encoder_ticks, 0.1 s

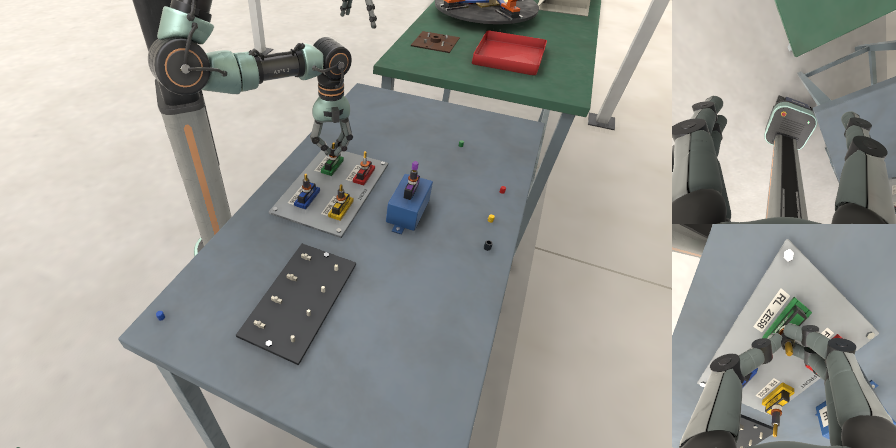R joints -37 17 124 14 -86 13, 219 -289 885, -1 0 -100, 100 -6 -1, 2, tips 0 -10 144, 12 8 145, -12 11 146. L joints 19 4 93 4 -111 108, 509 258 994, 0 0 -100, 31 -95 0, 126, tips 0 75 145, 12 -74 147, -12 -74 147. Torso joints 885. Base. Camera -73 -1148 1512, 24 67 -70, 94 -34 0
1628,2244,3459,2203,1066,2199,2,0,-10,144,12,8,145,-12,11,146,2264,2088,3101,2089,782,3282,126,0,75,145,12,-74,147,-12,-74,147,885,0,0,2048

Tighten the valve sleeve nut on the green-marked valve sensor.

1628,2241,3460,2199,1068,2516,0,0,-1,140,12,4,144,-12,3,142,2264,2088,3101,2089,782,3282,126,0,75,145,12,-74,147,-12,-74,147,885,0,0,2048
